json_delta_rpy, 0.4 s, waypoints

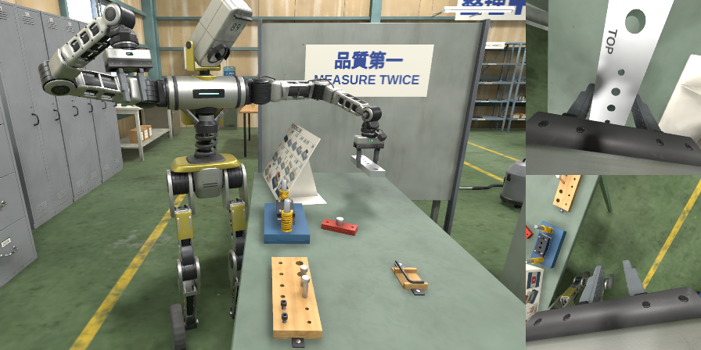R 416 -253 439, 28 9 -96, 30 -95 0, 32. L 270 614 134, 0 0 -100, -28 -96 0, 58. Base. Camera 1384 -239 509, -90 32 -30, 34 94 0

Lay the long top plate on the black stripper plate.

{"right": {"position": {"x": -0.4, "y": -0.9, "z": -0.1}, "rotation": {"roll": 0.1, "pitch": 0.0, "yaw": 0.0}}, "left": {"position": {"x": 95.7, "y": -101.1, "z": 32.9}, "rotation": {"roll": -0.4, "pitch": -0.2, "yaw": -1.1}, "grip": 0.43}}
